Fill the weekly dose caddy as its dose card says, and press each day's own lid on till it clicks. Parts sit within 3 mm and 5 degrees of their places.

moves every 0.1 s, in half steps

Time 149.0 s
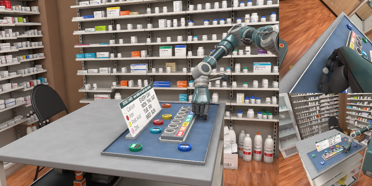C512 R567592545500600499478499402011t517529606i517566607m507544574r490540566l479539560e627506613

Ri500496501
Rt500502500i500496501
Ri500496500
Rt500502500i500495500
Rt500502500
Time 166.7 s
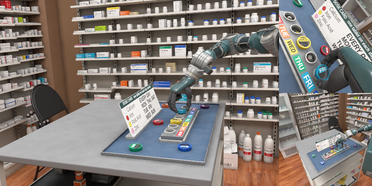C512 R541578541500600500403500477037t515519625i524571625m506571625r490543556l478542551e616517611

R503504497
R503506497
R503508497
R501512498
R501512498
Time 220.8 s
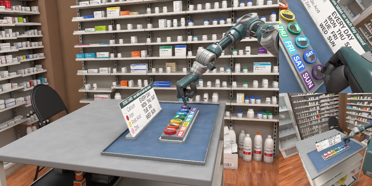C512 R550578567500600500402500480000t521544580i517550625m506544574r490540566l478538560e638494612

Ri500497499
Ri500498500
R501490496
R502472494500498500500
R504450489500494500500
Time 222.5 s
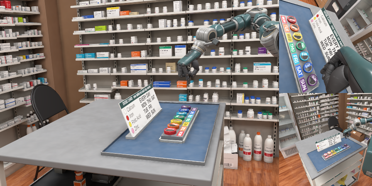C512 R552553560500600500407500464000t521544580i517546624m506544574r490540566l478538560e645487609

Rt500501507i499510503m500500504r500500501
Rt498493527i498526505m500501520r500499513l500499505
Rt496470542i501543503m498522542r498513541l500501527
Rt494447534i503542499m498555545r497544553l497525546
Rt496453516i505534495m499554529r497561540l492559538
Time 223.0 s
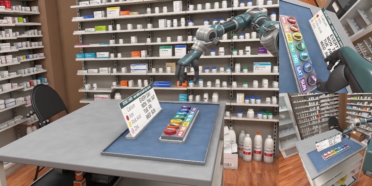C512 R552552560500600500407500464065t516506626i518594627m503578624r487565617l475549599e645487609

Rt498472500m500537508r500549514l493560516
Rt500489498m500518500r501527500l498540496
Rt500495499m500509499r500512498l501516494
Rr500507499
Rl500503499
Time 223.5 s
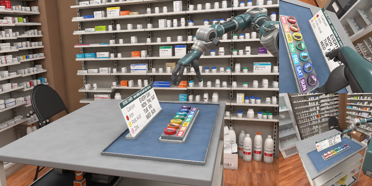C512 R552552560500600500407500464096t515488623i521605625m504606625r488606622l472604603e645487609

hold
hold
hold
hold
hold
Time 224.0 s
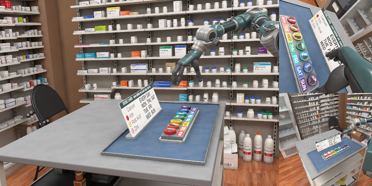C512 R552552560500600500407500464096t516488623i521605625m504607625r488607622l472603603e645487609

hold
hold
hold
hold
hold
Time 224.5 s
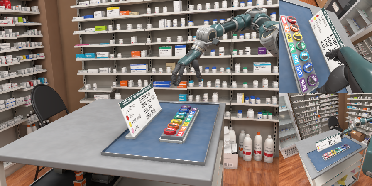C512 R552552560500600500407500464096t516488623i521605625m504607625r488607622l472603603e645487609

done
